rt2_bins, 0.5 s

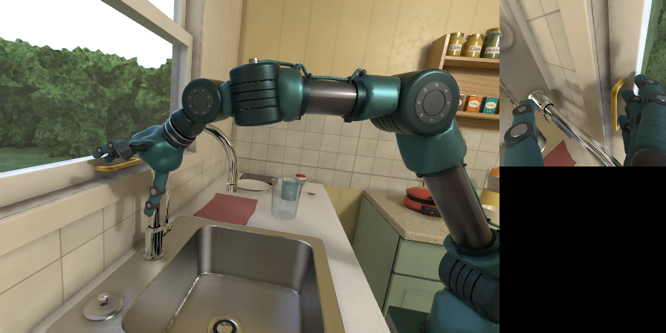R 805 120 398, 70 -17 -70, 68 -17 72, 124, tips 0 -76 144, 35 74 147, 12 62 151, -12 69 148, -35 63 150. Camera 490 602 557, 14 -97 -20, -98 -16 10

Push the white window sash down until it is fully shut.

0 61 150 177 130 138 140 0 128 128 128 128 128 128 128 138 124 128 131 126 128 138 124
